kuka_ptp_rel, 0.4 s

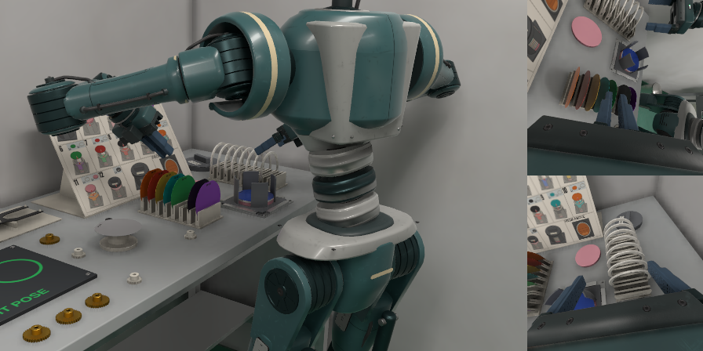R joints 52 70 -83 128 13 -43 -113, 462 -212 129, 74 28 -61, 35 -94 0, 110. L joints 66 51 -74 96 -65 68 -28, 447 130 163, -14 -68 -72, -84 -30 45, 12. Torso joints 485. Base. Camera -782 848 533, 74 -61 -29, -63 -77 4

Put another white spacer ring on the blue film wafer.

R: PTP_REL {A1 -20.50, A2 -1.27, A3 10.12, A4 -8.79, A5 -45.71, A6 10.22, A7 31.66}
L: PTP_REL {A1 -2.01, A2 7.15, A3 -1.44, A4 10.42, A5 -13.97, A6 -10.32, A7 -0.80}
